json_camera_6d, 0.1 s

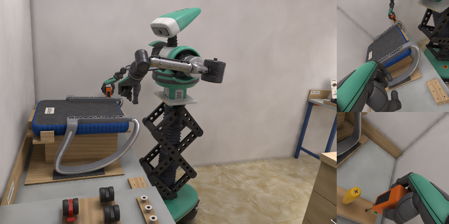R -489 -153 2082, -16 93 34, -96 -7 -26, 36, tips 16 17 125, 21 67 126, 4 69 125, -12 59 121, -27 63 110. L -155 -36 1083, -11 95 30, 50 31 -81, 13, tips 17 -27 106, 17 -66 107, 6 -43 74, -10 -41 65, -21 -39 59. Base. Camera 739, 10 -95 -30
{"right": {"position": [-0.489, -0.153, 2.082], "rotation": [0.213, 0.372, -0.904, -0.964, -0.074, -0.257], "gripper": 0.036, "thumb": [0.016, 0.017, 0.125], "index": [0.021, 0.067, 0.126], "middle": [0.004, 0.069, 0.125], "ring": [-0.012, 0.059, 0.121], "little": [-0.027, 0.063, 0.110]}, "left": {"position": [-0.155, -0.036, 1.083], "rotation": [0.860, -0.060, 0.507, 0.499, 0.312, -0.808], "gripper": 0.013, "thumb": [0.017, -0.027, 0.106], "index": [0.017, -0.066, 0.107], "middle": [0.006, -0.043, 0.074], "ring": [-0.010, -0.041, 0.065], "little": [-0.021, -0.039, 0.059]}, "base": [0.000, 0.000, 0.000]}

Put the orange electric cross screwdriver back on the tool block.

{"right": {"position": [-0.489, -0.124, 2.092], "rotation": [0.212, 0.371, -0.904, -0.965, -0.064, -0.253], "gripper": 0.021, "thumb": [0.018, 0.051, 0.115], "index": [0.020, 0.048, 0.119], "middle": [0.004, 0.059, 0.122], "ring": [-0.012, 0.059, 0.120], "little": [-0.027, 0.064, 0.110]}, "left": {"position": [-0.156, -0.036, 1.083], "rotation": [0.860, -0.061, 0.507, 0.499, 0.312, -0.809], "gripper": 0.013, "thumb": [0.017, -0.027, 0.106], "index": [0.017, -0.066, 0.107], "middle": [0.006, -0.043, 0.074], "ring": [-0.010, -0.041, 0.065], "little": [-0.021, -0.039, 0.059]}, "base": [0.000, 0.000, 0.000]}
